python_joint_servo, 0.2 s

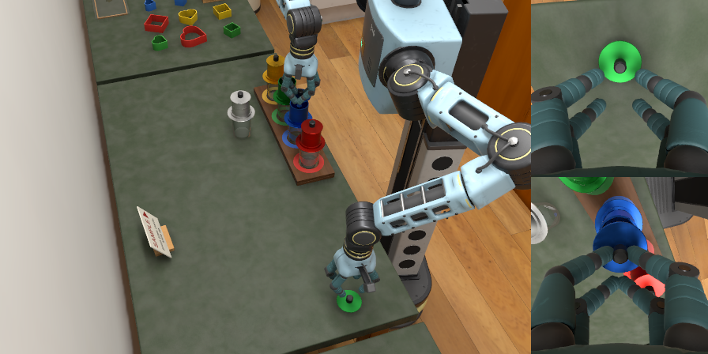R joints 102 21 -95 127 -82 83 119, 282 -6 200, 0 0 -100, -97 25 0, 10, tips 18 -12 130, 19 14 130, -19 4 130, -19 -6 130. L joints 64 124 -100 128 -99 56 16, 204 483 59, 0 0 -100, 98 18 0, 30, tips 19 23 131, 19 -23 131, -19 -23 131, -19 23 131. Torso joints 715. Base. Camera 424 1113 1128, -3 -67 -74, -100 5 0
right.servo_j([1.775, 0.365, -1.656, 2.217, -1.431, 1.445, 2.084])
right.gripper.move(0.010)
right.move_thumb(0.018, -0.012, 0.130)
right.move_index(0.019, 0.014, 0.130)
right.move_middle(-0.019, 0.004, 0.130)
right.move_ring(-0.019, -0.006, 0.130)
left.servo_j([1.111, 2.158, -1.749, 2.238, -1.729, 0.971, 0.286])
left.gripper.move(0.030)
left.move_thumb(0.019, 0.023, 0.131)
left.move_index(0.019, -0.023, 0.131)
left.move_middle(-0.019, -0.023, 0.131)
left.move_ring(-0.019, 0.023, 0.131)
torso.move(0.715)
base.move(0.000, 0.000, 0.000)

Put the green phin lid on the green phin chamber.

right.servo_j([1.774, 0.371, -1.657, 2.221, -1.433, 1.445, 2.084])
right.gripper.move(0.000)
right.move_thumb(0.018, -0.002, 0.126)
right.move_index(0.019, -0.005, 0.121)
right.move_middle(-0.019, -0.014, 0.120)
right.move_ring(-0.019, 0.011, 0.121)
left.servo_j([1.110, 2.156, -1.748, 2.244, -1.733, 0.973, 0.295])
left.gripper.move(0.029)
